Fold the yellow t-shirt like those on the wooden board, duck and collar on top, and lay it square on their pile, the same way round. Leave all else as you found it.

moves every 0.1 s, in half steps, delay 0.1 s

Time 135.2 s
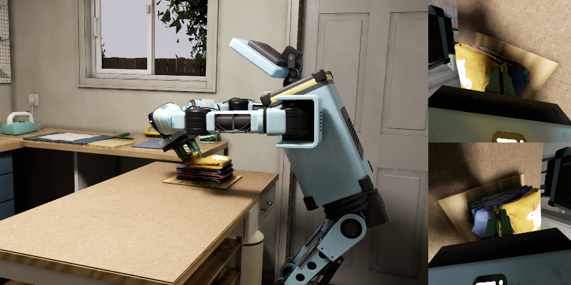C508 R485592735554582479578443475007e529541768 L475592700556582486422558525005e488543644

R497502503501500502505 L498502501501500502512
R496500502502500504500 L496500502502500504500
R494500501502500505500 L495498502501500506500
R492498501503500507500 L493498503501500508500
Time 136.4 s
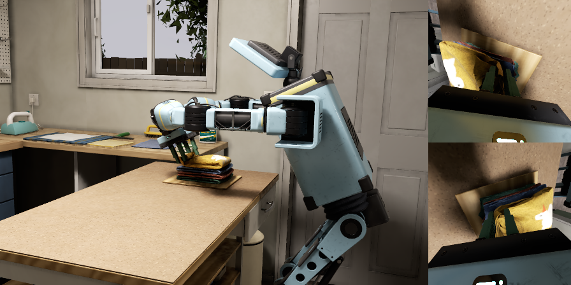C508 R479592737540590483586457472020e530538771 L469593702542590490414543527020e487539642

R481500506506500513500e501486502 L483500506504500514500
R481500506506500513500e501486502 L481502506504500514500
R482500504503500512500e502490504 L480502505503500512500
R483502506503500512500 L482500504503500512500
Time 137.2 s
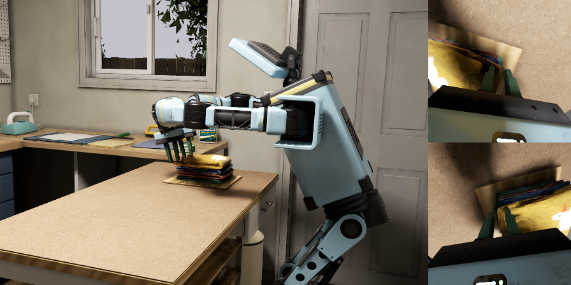C508 R471592740522597489592475470023e531534773 L461593704525597496408525530023e487537640

R481486506504500509505 L483488506502500510505
R485484505501500508500 L486484504503500507500
R490484502501500508503 L491482504503500507504
R496480502503500507500 L496478502501500508500
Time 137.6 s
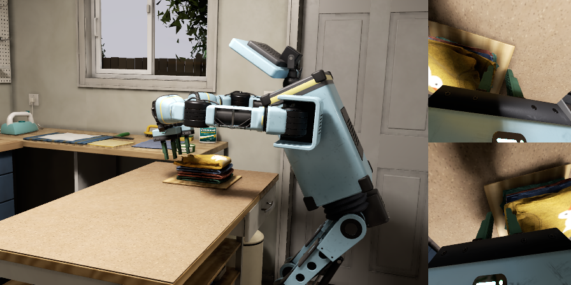C508 R467590741516598491594482470028e531533772 L457590706518598498406518530028e487535640

R502476499503500507505 L502476499501500508504e499478487
R505470498501500508500 L505470498503500507500
R508466499501500506505 L507466497502500505505
R508462499502500505500 L507464497502500505500
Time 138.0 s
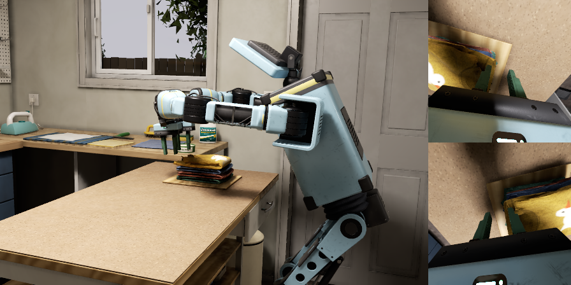C508 R467584741510599493595489470036e532529775 L457585706512599500405512530036e486531637

R508462499502500505504 L508460499502500505505
R510462498502500505500e509472511 L510460498501500506500
R509462496502500505503e514470511 L510464498501500506503
R508466499502500504500 L509466496502500504500
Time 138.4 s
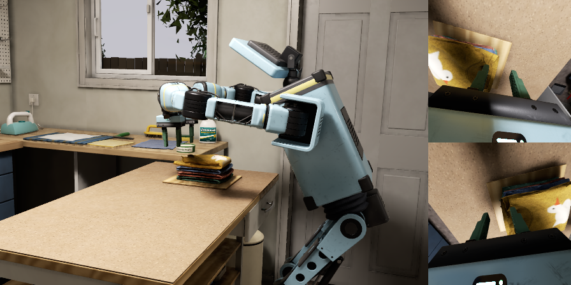C508 R469576740505600495595493469045e534523778 L459577705508600501405507531046e486527634

R508472499501500502500 L507472497501500502500
R505482498501500502500 L505482498501500502500
R502488499 L503488501
R502494499 L500494500
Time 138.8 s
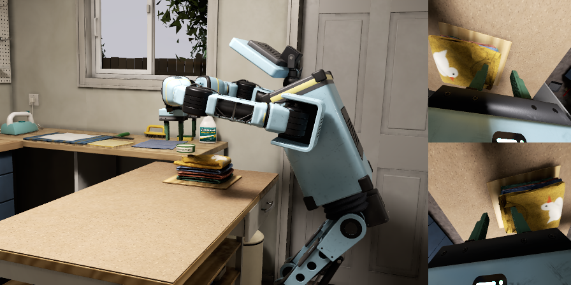C508 R471570740503600496595496469048e536519780 L461570704505600502405504531049e487524632

hold
L500500500
hold
R500500500500500500503 L502500499500500500503
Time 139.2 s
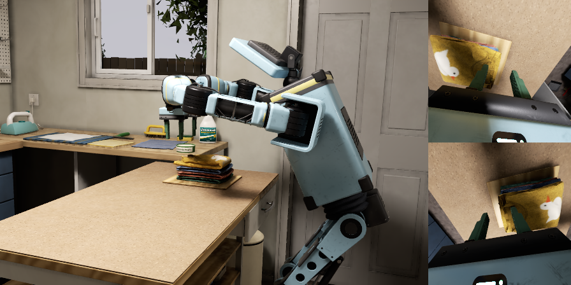C508 R471569740503600496595496469048e536519780 L461569704505600502405504531049e487523632

R501500502 L501500497
R505498502500500500506 L502498495
R511496506 L506496489
R515494509501500502510 L508494483501500502507
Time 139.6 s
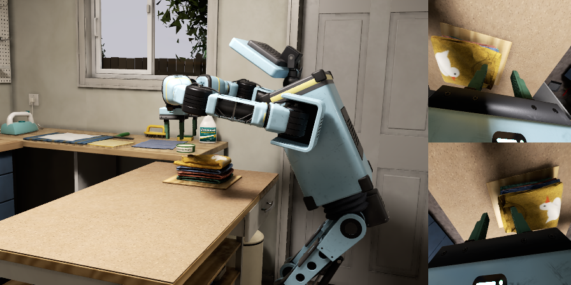C508 R472569740503600496595496469052e537519780 L461569704505600502405504531052e487523631

R521492512 L510490478
R528488514500500500507 L514488472498500501506e501488469
R532488516500500500500e522486529 L516488467e501486464
R535488519502500499507 L517486464498500501508
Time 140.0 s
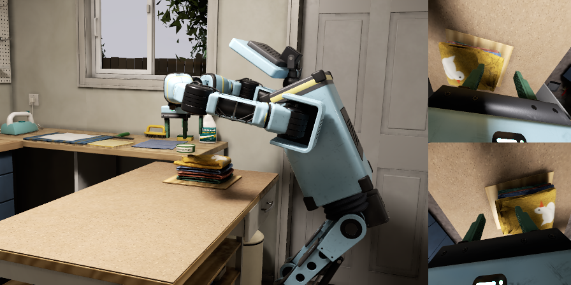C508 R477567743502600496595497469065e540518786 L464567698504600502405503531065e487522625

R538482520 L518482461
R540484521500500500508 L520486456500500500507
R543484522501500502500 L519484454
R546484523503500501507 L521482453498500501508
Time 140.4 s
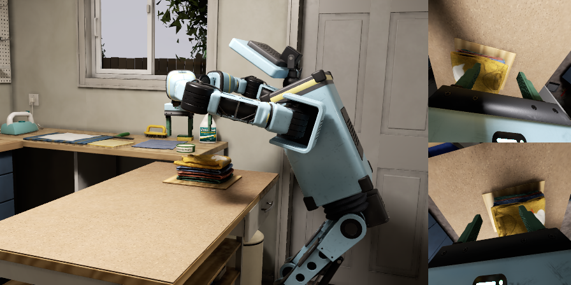C508 R486563747501600497595498469080e546515793 L468564689503600502405502530080e487520616

R546482523 L521482453499500503500
R543482522502500499508 L521482453499500503507
R543484522 L521482453e512488459
R541484523502500499506 L520484458498500501506e514488458
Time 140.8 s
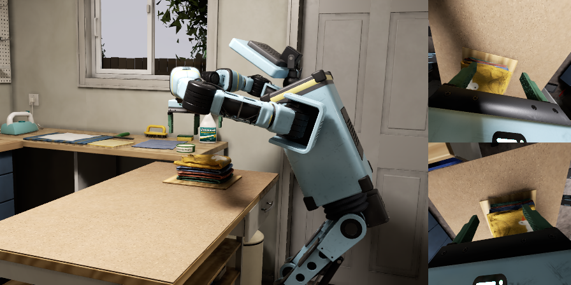C508 R496559752501600499595499469095e553513800 L472560679501600501405501531095e489519605

R539484522 L519486460
R537486518500500500505 L518486461500500500505
R532488516501500502500 L515486465
R526490514e526490514 L513488470498500501503
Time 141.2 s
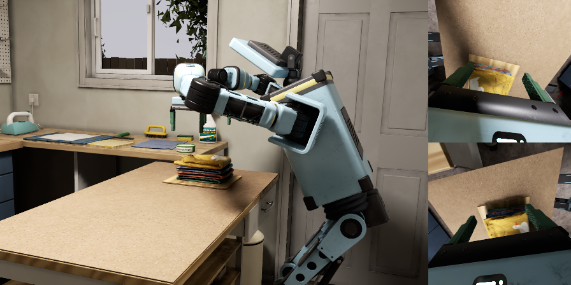C508 R504556757500600499595500469106e561512806 L476556670500600501405500531106e492517596

R523492512 L510492478
R518492510502500499504 L507492481
R512494508 L505494487
R509498505 L505498491
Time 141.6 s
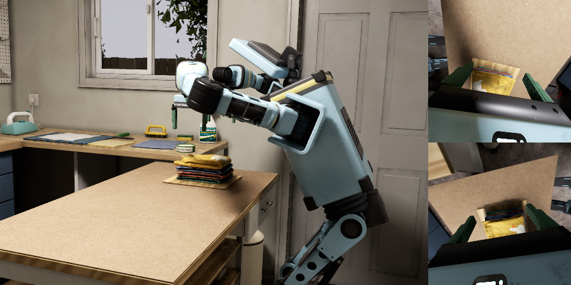C508 R509554759500600500595500469110e566511809 L478554665500600500405500530109e494517592

hold
hold
hold
hold
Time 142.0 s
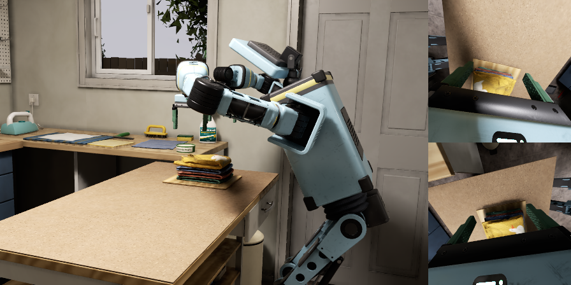C508 R510554760500600500595500469110e566511810 L479554664500600500405500531109e495517591

hold
hold
hold
hold
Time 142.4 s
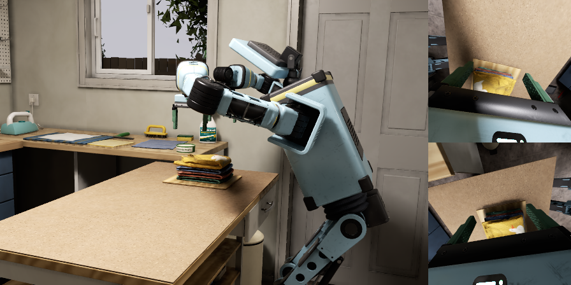C508 R510554760500600500595500469110e566511810 L479554664500600500405500531109e495517591

hold
hold
hold
hold
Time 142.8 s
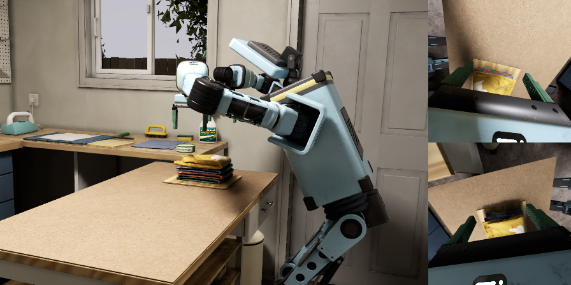C508 R510554760500600500595500469110e566511810 L479554664500600500405500531109e495517591

done
